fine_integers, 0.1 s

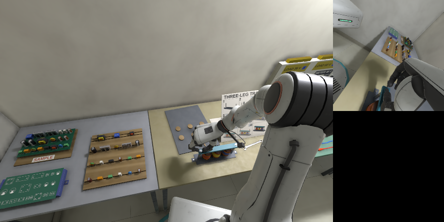R 463 81 99, -1 2 -100, -25 97 2, 5, tips 24 47 155, 26 86 156, 9 62 105, -14 57 94, -30 56 84. Base. Camera 20 174 859, 67 15 -73, 22 -98 0
46299,8137,9944,3934,-31068,-315,523,2424,4723,15512,2554,8569,15648,885,6183,10507,-1374,5699,9375,-3049,5565,8428,0,0,0

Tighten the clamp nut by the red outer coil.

46294,8121,9876,3937,-31099,-316,548,2432,4729,15512,2546,8538,15631,871,6237,10504,-1376,5698,9376,-3030,5574,8430,7,-10,-2
